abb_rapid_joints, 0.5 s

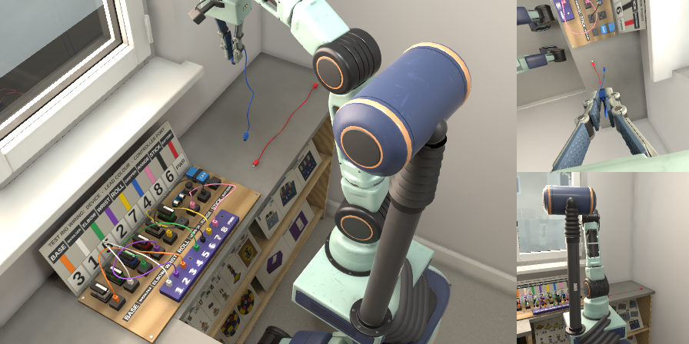R joints -7 10 -19 73 -6 93 71, 473 -113 407, 4 -17 -98, 99 11 2, 11. Torso joints 218. Base. Camera -216 727 1187, 40 -54 -74, -81 -59 0
MoveAbsJ [-7.0,10.1,-19.1,72.7,-6.0,93.5,71.3], vmax, fine, tool0;
g_MoveTo 10.8;
Set_torso [217.6];
Set_base [0.0,0.0,0.0];

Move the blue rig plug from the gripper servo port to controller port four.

MoveAbsJ [-7.4,9.1,-18.9,77.8,-6.3,89.3,72.3], vmax, fine, tool0;
g_MoveTo 0.5;
Set_base [0.0,-0.1,0.0];
